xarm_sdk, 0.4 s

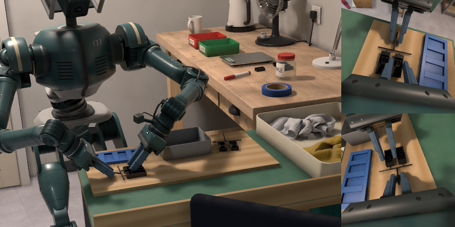R 547 -60 831, 10 70 -71, 99 -15 0, 15. L 540 18 833, -11 -64 -77, -99 15 1, 27. Base. Camera 2033 -489 1539, -87 37 -33, 41 91 -5
right.set_servo_cartesian([547.0, -60.4, 831.2, -179.6, -45.1, 81.3])
right.set_gripper_position(113)
left.set_servo_cartesian([540.2, 17.6, 832.8, 179.1, -40.1, -98.1])
left.set_gripper_position(209)
base.move(0.0, 0.0, 0.0)

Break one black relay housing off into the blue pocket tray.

right.set_servo_cartesian([547.0, -60.3, 831.1, -179.7, -45.1, 81.4])
right.set_gripper_position(0)
left.set_servo_cartesian([540.1, 17.5, 833.1, 179.1, -40.1, -97.9])
left.set_gripper_position(0)
